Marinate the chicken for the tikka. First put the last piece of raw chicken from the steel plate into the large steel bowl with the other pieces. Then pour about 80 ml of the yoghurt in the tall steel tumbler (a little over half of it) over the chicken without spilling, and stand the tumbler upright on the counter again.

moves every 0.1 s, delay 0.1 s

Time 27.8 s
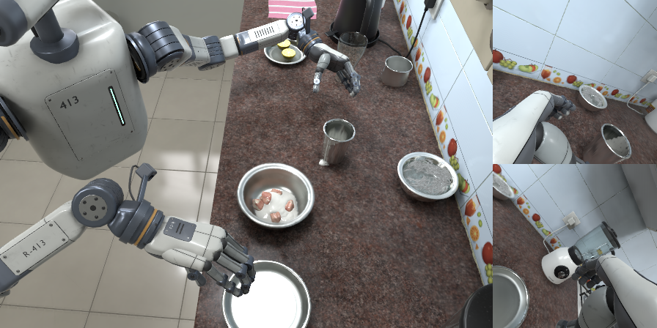C552 R488643306535588467592461496064t515507624i521586625m504587626r487588622l474584611e391632294 L558667444498542409400500502090t516506624i521401626m504400626r487400622l472400605e471658470

hold
hold
hold
hold
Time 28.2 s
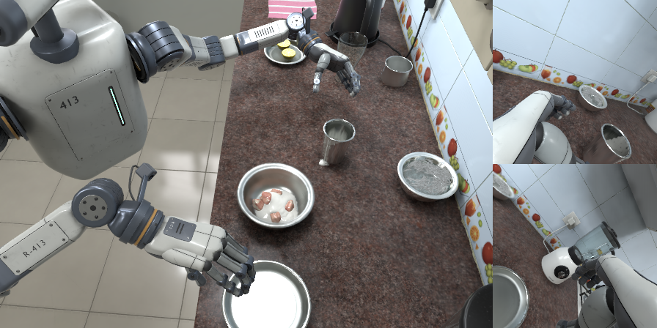C552 R488643306535588467592461496064t515507624i521586625m504587626r487588622l474584611e391632294 L558667444498542409400500502090t516506624i521401626m504400626r487400622l472400605e471658470

hold
hold
hold
hold
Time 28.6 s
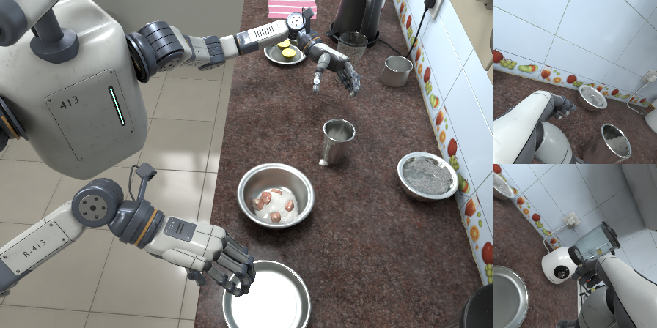C552 R488643306535588467592461496064t515507624i521586625m504587626r487588622l474584611e391632294 L558667444498542409400500502090t516506624i521401626m504400626r487400622l472400605e471658470

done
